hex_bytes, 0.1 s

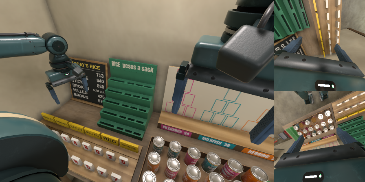R 126 162 139, 0 100 0, -87 0 50, 110. L -272 330 415, -3 100 0, -70 -2 -71, 110. Base. Head 30 37. Camera 633, 0 60 80, 100 0 0

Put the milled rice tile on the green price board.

8008008008008008000008497EA8E080D80B709000800800800800800
